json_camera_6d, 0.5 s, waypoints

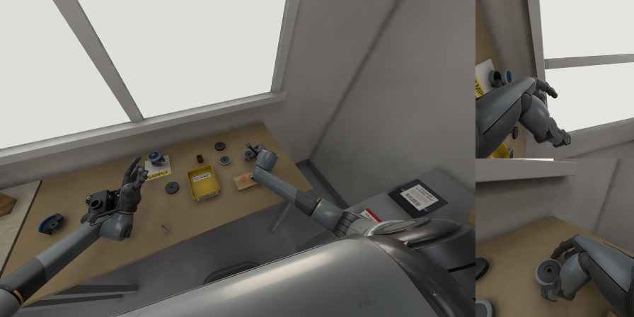R 71 -19 846, -50 26 82, 60 -58 55, 38, tips 17 9 124, 27 82 125, 6 44 75, -13 40 67. L -343 34 567, 67 -72 -18, 48 61 -63, 51, tips 17 0 124, 28 -92 125, 6 -44 75, -13 -40 67. Base. Camera 664, 0 -63 -78
{"right": {"position": [0.071, -0.019, 0.846], "rotation": [-0.624, -0.769, -0.136, 0.597, -0.582, 0.551], "gripper": 0.038, "thumb": [0.017, 0.009, 0.124], "index": [0.027, 0.082, 0.125], "middle": [0.006, 0.044, 0.075], "ring": [-0.013, 0.040, 0.067]}, "left": {"position": [-0.343, 0.034, 0.567], "rotation": [-0.562, -0.335, -0.756, 0.480, 0.613, -0.628], "gripper": 0.051, "thumb": [0.017, 0.000, 0.124], "index": [0.028, -0.092, 0.125], "middle": [0.006, -0.044, 0.075], "ring": [-0.013, -0.040, 0.067]}, "base": [0.000, 0.000, 0.000]}

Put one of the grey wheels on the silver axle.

{"right": {"position": [0.071, -0.019, 0.847], "rotation": [-0.624, -0.770, -0.136, 0.597, -0.582, 0.552], "gripper": 0.020, "thumb": [0.017, 0.021, 0.123], "index": [0.026, 0.069, 0.124], "middle": [0.006, 0.044, 0.072], "ring": [-0.013, 0.040, 0.064]}, "left": {"position": [-0.343, 0.035, 0.567], "rotation": [-0.562, -0.335, -0.757, 0.480, 0.613, -0.628], "gripper": 0.051, "thumb": [0.017, -0.001, 0.123], "index": [0.028, -0.093, 0.125], "middle": [0.006, -0.043, 0.075], "ring": [-0.013, -0.040, 0.066]}, "base": [0.000, 0.000, 0.000]}
